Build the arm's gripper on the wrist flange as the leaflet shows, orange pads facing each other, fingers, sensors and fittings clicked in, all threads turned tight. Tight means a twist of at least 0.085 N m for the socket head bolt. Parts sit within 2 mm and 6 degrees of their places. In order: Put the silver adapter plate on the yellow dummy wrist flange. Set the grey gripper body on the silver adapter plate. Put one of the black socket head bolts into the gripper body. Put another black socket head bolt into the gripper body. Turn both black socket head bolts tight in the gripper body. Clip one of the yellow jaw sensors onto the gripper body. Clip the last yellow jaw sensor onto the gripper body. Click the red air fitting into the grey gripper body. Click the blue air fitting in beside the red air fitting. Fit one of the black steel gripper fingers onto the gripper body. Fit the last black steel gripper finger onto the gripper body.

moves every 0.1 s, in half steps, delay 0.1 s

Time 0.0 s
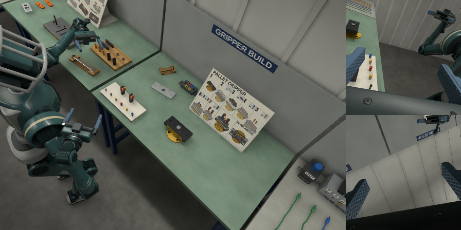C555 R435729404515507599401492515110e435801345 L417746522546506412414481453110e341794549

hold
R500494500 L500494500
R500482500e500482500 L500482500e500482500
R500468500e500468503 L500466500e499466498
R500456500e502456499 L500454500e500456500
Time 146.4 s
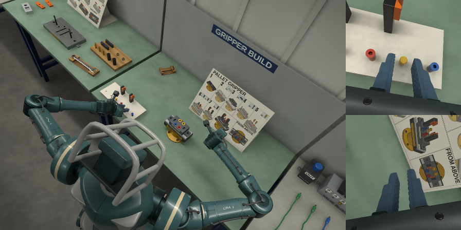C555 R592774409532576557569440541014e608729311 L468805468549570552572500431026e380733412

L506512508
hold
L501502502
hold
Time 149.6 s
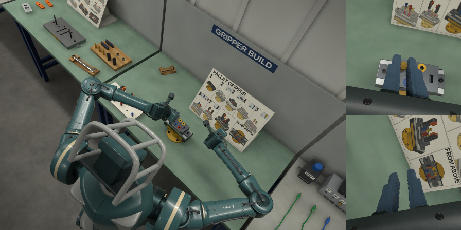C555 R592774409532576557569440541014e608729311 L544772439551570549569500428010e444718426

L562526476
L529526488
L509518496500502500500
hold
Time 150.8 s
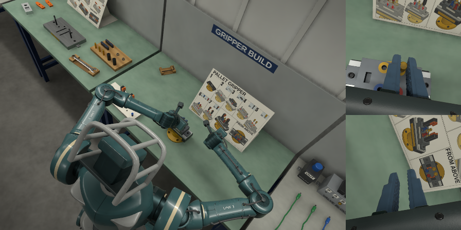C555 R592774409532576557569440541014e608729311 L551782436553570549569499427010e451725425

L500512500
hold
hold
hold
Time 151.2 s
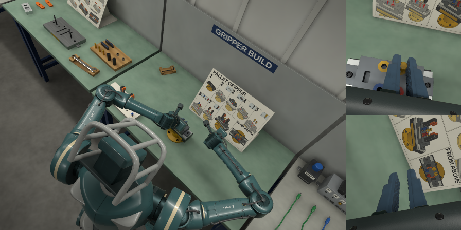C555 R592774409532576557569440541014e608729311 L551783436552570549569499427010e451726425

L500506500
L500512500
L500518500
L498524501
L498530501
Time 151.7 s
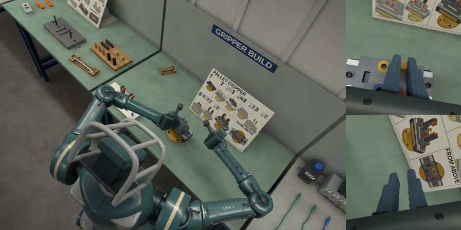C555 R592773409532576557569440541014e608729311 L551784436553569550569499427010e451727425

L498534501
hold
hold
hold
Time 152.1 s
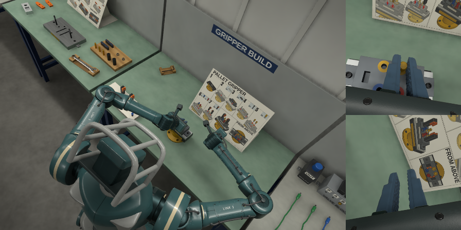C555 R592773409532575557569440541014e608729311 L551784436554568550569499427010e451727425

hold
L500524500
L500516500e506496498
L500508500
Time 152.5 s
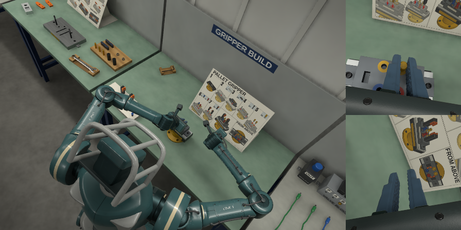C555 R592774409532576557569440541014e608729311 L551784436554568550569499427010e452726425

L500502500
L500498500
L500496500
hold
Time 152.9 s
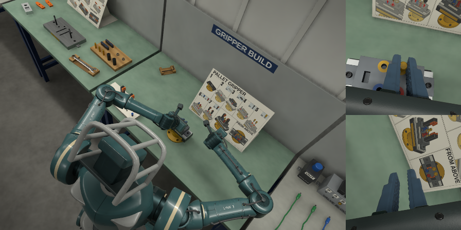C555 R592774409532576557569440541014e608729311 L551784436553570549569499427010e452726425

hold
L500496500500500500510
L500496500500500500508
L497500500
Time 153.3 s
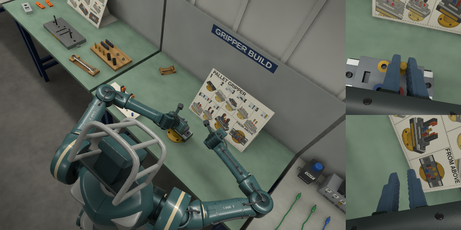C555 R592774409532576557569440541014e608728311 L551783436553570549569499427019e452725425

hold
L499498498
L496490495
L488474494
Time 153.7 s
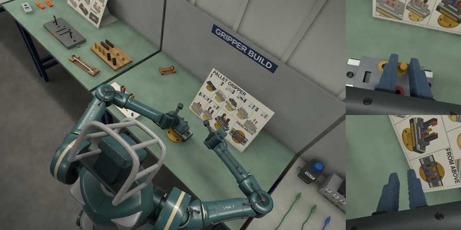C555 R592774409532576557569440541014e608728311 L551783436552570549569499427018e451725425

L474456492
L448452501500498500500
L418462517e416466511
L396478531
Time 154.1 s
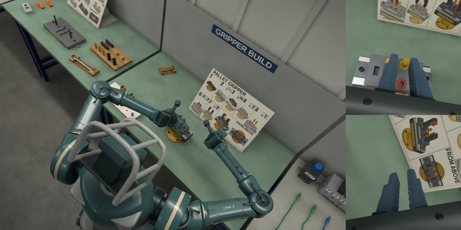C555 R592774409532576557569440541014e608729311 L542774436552570549569499428018e440718427

L388490537500498500500
L389498542e382502496
L390504543e386500486
L393510544
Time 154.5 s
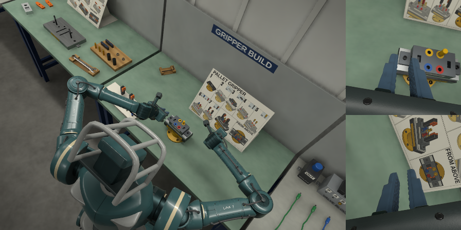C555 R592774409532576557569440541014e608729311 L518772444552569550570499428018e413718426

L391512545500498500500
L392514546
L394518545e402514454
L397520546
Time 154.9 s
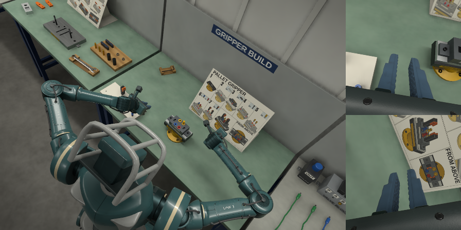C555 R592774409532576557569440541014e608729311 L494774454552569550570499429018e389722418

L396522548501498502500
L396526548
L398530547500498500500
L399536549500498500500
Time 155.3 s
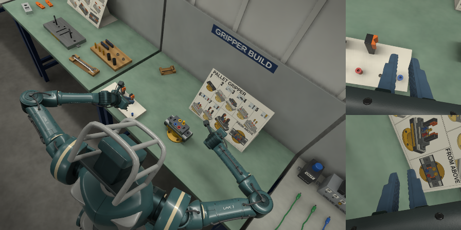C555 R592774409532576557569440541014e608729311 L471779464551569551571500430018e373727406

L403542551
L412550549501498502500
L427558545e493506488
L448558537500498500500e501502502
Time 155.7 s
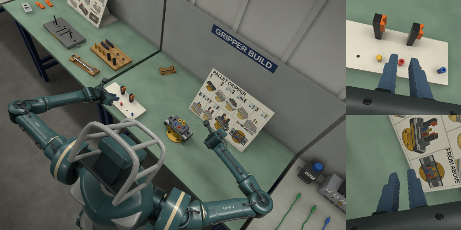C555 R592774409532576557569440541014e608729311 L450790475550569552572500430018e368731399

L474546522e507502510
L493528510e506502508
L500510503e504500505
hold
